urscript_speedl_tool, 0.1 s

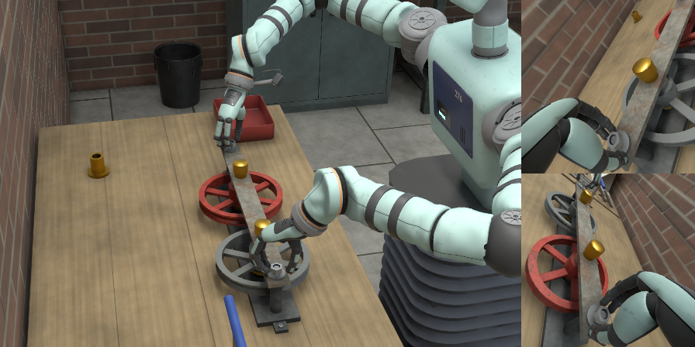R -61 856 1489, 0 100 1, -50 1 -86, 27, tips 13 20 104, 18 59 105, 3 59 105. L 33 856 1052, 1 100 -1, 98 -1 -20, 27, tips 12 -19 105, 17 -59 105, 3 -59 105. Base. Camera 970, 0 53 85, 100 0 0

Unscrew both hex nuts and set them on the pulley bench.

speedl(in_tool([0.000, 0.000, 0.000, 0.02, 0.01, 1.82]), a=5) # right
rq_move(171) # right
set_thumb([0.000, 0.000, 0.000]) # right
set_index([0.000, 0.000, 0.000]) # right
set_middle([0.000, 0.000, 0.000]) # right
speedl(in_tool([-0.004, -0.007, 0.003, 0.03, -0.05, 1.82]), a=5) # left
rq_move(170) # left
set_thumb([0.000, 0.000, 0.000]) # left
set_index([0.000, 0.000, 0.000]) # left
set_middle([0.000, 0.000, 0.000]) # left
set_base([0.000, 0.000, 0.00])
